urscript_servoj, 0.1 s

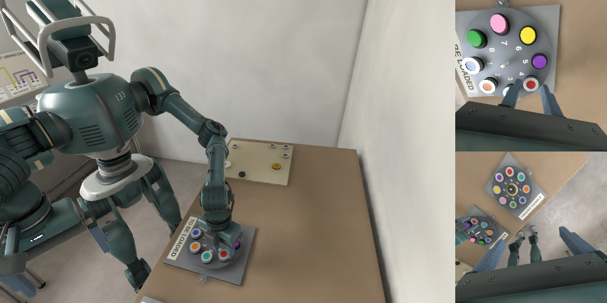R joints 105 51 -89 94 -79 102 -126, 477 -272 1165, 0 0 -100, -18 -98 0, 110. L joints 67 4 -69 57 61 -92 -36, 554 22 929, 0 0 -100, 99 12 0, 40. Torso joints 475. Base. Camera 866 -233 1542, -58 59 -56, 75 66 -9
servoj([1.8393, 0.8985, -1.5546, 1.6365, -1.3828, 1.7825, -2.2054]) # right
rq_move(0) # right
servoj([1.1706, 0.0728, -1.2079, 0.9903, 1.0593, -1.6070, -0.6217]) # left
rq_move(161) # left
set_torso([0.475])
set_base([0.000, 0.000, 0.0000])

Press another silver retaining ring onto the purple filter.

servoj([1.8397, 0.8981, -1.5546, 1.6368, -1.3828, 1.7826, -2.2046]) # right
servoj([1.1675, 0.1703, -1.1831, 1.1210, 1.0785, -1.6584, -0.6058]) # left
rq_move(151) # left
set_base([0.000, 0.000, 0.0001])
